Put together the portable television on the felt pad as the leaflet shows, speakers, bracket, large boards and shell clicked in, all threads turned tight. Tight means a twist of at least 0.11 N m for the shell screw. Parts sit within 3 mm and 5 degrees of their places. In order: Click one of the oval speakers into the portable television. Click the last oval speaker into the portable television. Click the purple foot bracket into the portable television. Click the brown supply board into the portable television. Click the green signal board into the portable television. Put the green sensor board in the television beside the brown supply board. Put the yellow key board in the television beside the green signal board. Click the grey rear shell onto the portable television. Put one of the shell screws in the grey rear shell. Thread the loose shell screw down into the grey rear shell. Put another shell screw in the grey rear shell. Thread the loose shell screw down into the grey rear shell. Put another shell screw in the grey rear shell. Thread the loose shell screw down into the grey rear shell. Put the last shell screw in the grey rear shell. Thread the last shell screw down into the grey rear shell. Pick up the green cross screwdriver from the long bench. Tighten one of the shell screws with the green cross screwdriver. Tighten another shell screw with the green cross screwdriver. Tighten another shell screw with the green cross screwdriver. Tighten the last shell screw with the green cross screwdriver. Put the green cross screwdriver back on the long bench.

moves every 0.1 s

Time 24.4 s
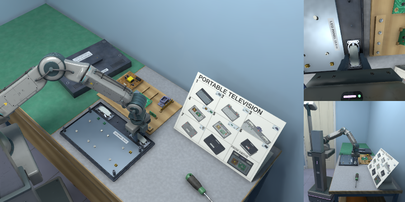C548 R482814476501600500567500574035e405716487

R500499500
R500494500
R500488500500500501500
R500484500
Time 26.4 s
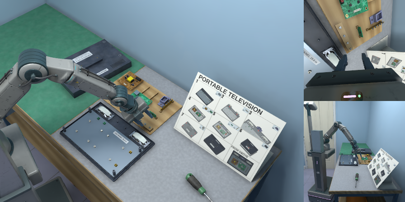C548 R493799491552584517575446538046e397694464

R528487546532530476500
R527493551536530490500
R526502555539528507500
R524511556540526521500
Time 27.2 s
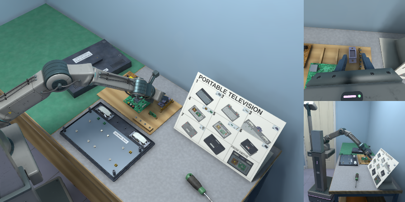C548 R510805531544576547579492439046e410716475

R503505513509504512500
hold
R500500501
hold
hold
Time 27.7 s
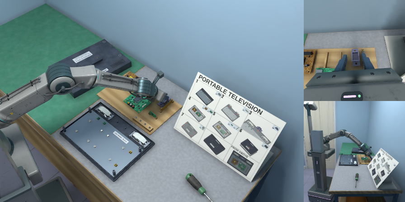C548 R510806533540577550578500437046e413721476

hold
hold
R502502502
R504505504500499500500
R506511505
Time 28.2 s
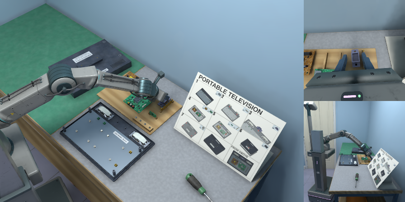C548 R511807534540577550578500438046e413723477

R506514504500499499500
R504516503
R502514501
R500514500
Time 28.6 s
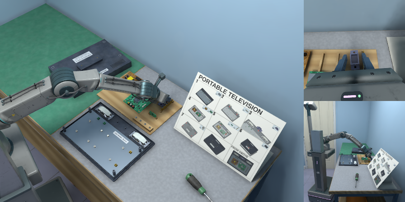C548 R513810535541576551579498438046e415728477

R500516500
R499516501
hold
hold
R499514501500499504500
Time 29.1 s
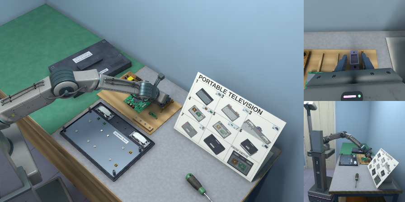C548 R513810535542575551579497438046e415727477

R499511501
R499505501
R499499500
R498493498
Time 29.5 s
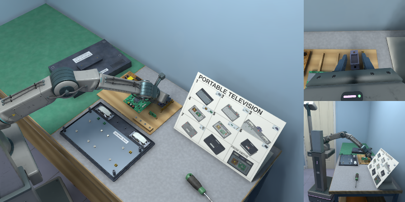C548 R513810535540576551579499439046e415727477

R496487496
R495486494
R495491495
R497496497
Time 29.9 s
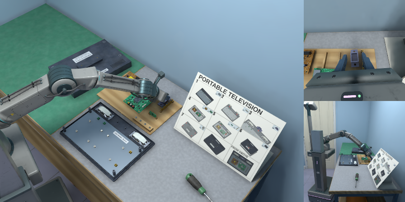C548 R512806533540576551579500439046e413723476

hold
hold
hold
hold
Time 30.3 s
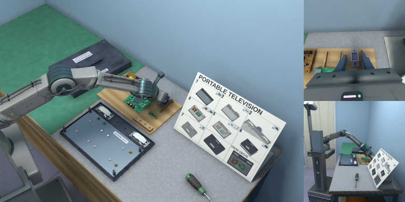C548 R511806533539577551579500439046e413722476

hold
hold
hold
hold
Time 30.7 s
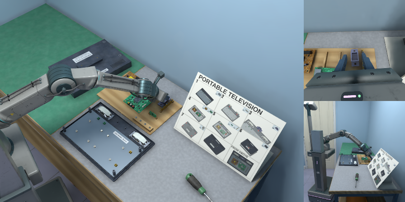C548 R511806533539577551579500439046e413722476

hold
hold
hold
R501503502
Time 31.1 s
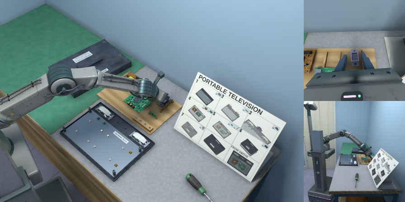C548 R511806533539577551579500439046e413722476

R503506504
R504511506
R504514506
R502516504
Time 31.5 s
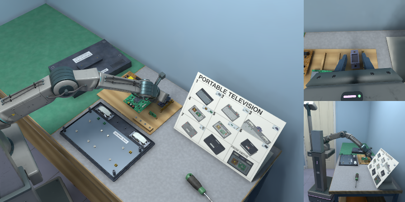C548 R512809535539577551579500439046e415727477

R501515501
R500514500
R500516500
hold
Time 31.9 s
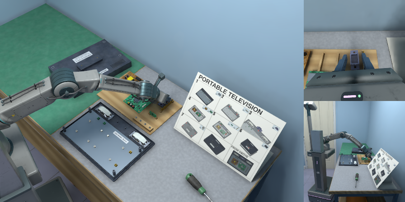C548 R513810535541575551579498439046e415728477

hold
R500514501
R499511501
R499505501
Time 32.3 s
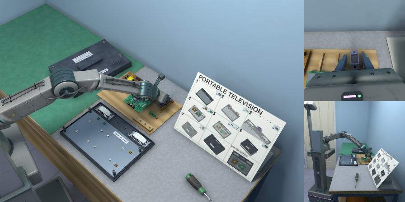C548 R513810535541576551579498439046e415728477

R499499500
R498493498
R497487496
R495487494
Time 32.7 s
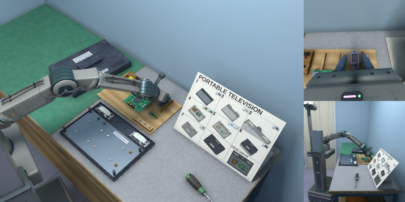C548 R512807534540576551579500439046e414725477

R495491494
R497496496
hold
hold
hold
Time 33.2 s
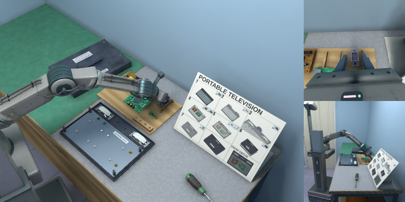C548 R511806533539577551579500439046e413722475

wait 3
R501502502
R503505504
R504510506
R504514506
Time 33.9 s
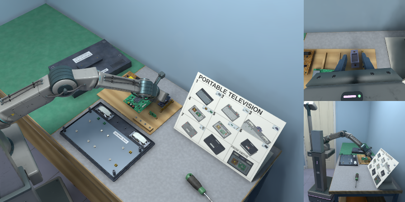C548 R512808534539577551579500439046e414725476

R503516504
R501515502
R499514500
R500516500
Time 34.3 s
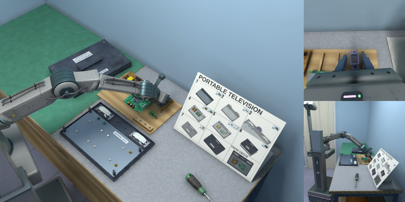C548 R513810535541576551579498439046e415728477

hold
hold
R499512501
R499508501
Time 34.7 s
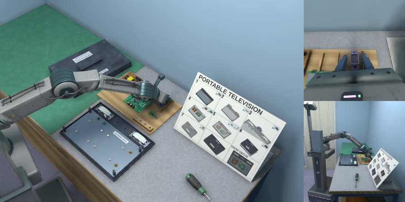C548 R513810535542575551579497439046e415728477

R500502502
R500496502500500503492e498501506
R500494504e498500506
R500493504e498499504
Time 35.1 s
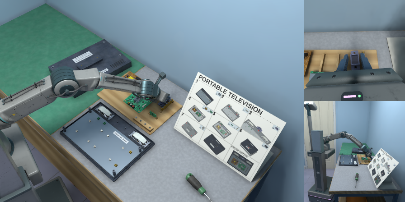C548 R513809536540577551579499439038e414728479

hold
hold
hold
hold
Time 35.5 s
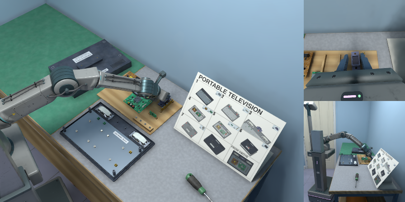C548 R513808536539577551579500439038e414727479

R500500500
hold
hold
hold
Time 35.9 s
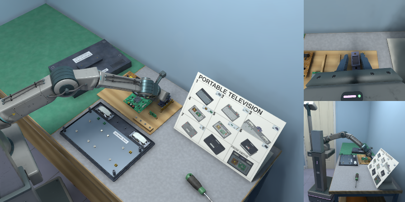C548 R513808536539577551579500439038e414727479

hold
hold
hold
hold
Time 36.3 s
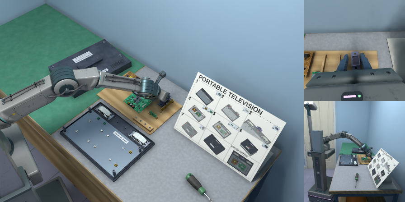C548 R513808536539577551579500439038e414727479

hold
hold
hold
hold
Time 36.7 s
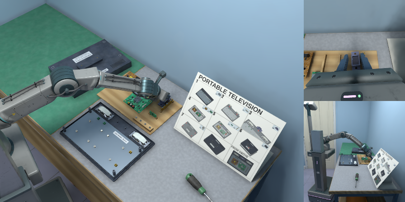C548 R513808536539577551579500439038e414727479

hold
R500502500
R500506500
R500510500
R501513500
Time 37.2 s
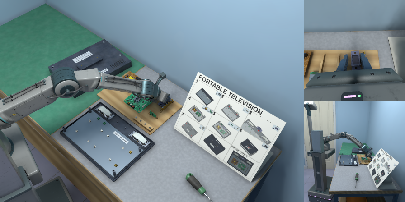C548 R513811536539577551579500439038e415729479

R500512500
R500509500
hold
R500501500
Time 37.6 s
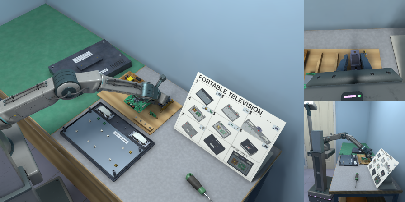C548 R513814536539577551579500439038e416731479

hold
hold
R500499500500500500462
hold
hold
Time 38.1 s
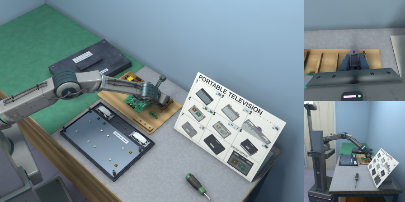C548 R513814536539577551579500439029e416731479

hold
R500499500
R500496500
R500491500
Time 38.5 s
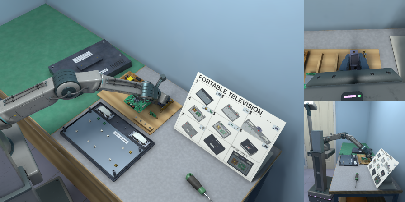C548 R513813536539577551579500439029e415731479

R499486500
R496482498500503501500
R491480494499507504500
R482479486497515507500
